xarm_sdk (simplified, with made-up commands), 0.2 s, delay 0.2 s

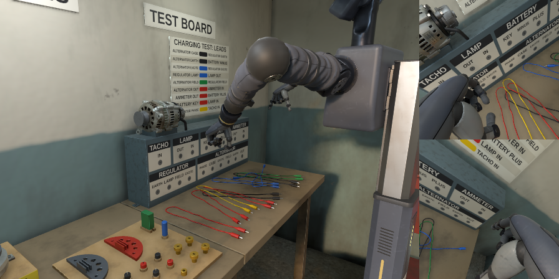R 476 -182 355, 0 0 -100, 100 0 0, 72, tips 15 -12 123, 15 106 124, 6 44 75, -10 40 66, -21 39 60. L 401 332 237, 1 -21 -98, -100 0 -1, 8, tips 18 -31 106, 18 -64 108, 7 -43 74, -10 -40 66, -22 -39 59. Base. Camera -297 1083 496, 70 -68 -21, -70 -72 0
right.set_servo_cartesian([476.2, -181.8, 354.6, -180.0, -0.1, 89.9])
right.set_gripper_position(638)
right.move_thumb(15.1, -12.3, 123.0)
right.move_index(15.3, 105.5, 123.8)
right.move_middle(6.3, 43.9, 74.7)
right.move_ring(-9.9, 39.7, 65.9)
right.move_little(-21.3, 38.8, 60.0)
left.set_servo_cartesian([401.5, 331.8, 237.4, -179.6, -12.0, -90.0])
left.set_gripper_position(70)
left.move_thumb(17.9, -30.7, 106.1)
left.move_index(17.7, -63.7, 107.8)
left.move_middle(6.6, -43.5, 73.9)
left.move_ring(-9.8, -40.2, 65.8)
left.move_little(-21.7, -39.1, 59.4)
base.move(0.0, 0.0, 0.0)

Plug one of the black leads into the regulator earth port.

right.set_servo_cartesian([475.4, -180.8, 355.4, -180.0, 0.0, 89.9])
right.set_gripper_position(637)
right.move_thumb(14.9, -12.0, 123.1)
right.move_index(15.4, 105.7, 124.1)
right.move_middle(6.4, 43.6, 75.3)
right.move_ring(-10.0, 39.8, 66.4)
right.move_little(-21.1, 38.8, 59.9)
left.set_servo_cartesian([400.3, 332.9, 237.6, -179.6, -12.1, -90.0])
left.set_gripper_position(73)
left.move_thumb(18.0, -30.5, 106.2)
left.move_index(18.1, -64.0, 107.9)
left.move_middle(6.6, -43.5, 74.0)
left.move_ring(-9.8, -40.2, 65.9)
left.move_little(-21.5, -39.1, 59.5)
base.move(0.2, 0.0, 8.6)
